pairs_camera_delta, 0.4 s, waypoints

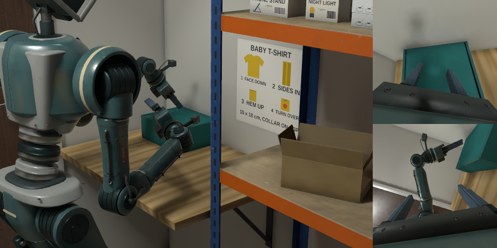R -99 -30 1868, -41 -37 84, 43 73 53, 110. L -39 -87 2156, 53 59 61, 36 49 -79, 59. Base. Camera 754, -1 -95 -31

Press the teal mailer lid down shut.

R: position x=-10 y=-2 z=-12 rotation rx=-2.8 ry=-0.5 rz=+5.9 | L: position x=+25 y=+10 z=+18 rotation rx=-5.4 ry=-6.3 rz=-7.4 grip=+1 | base forward=+0 left=+0 turn_left=+0.0
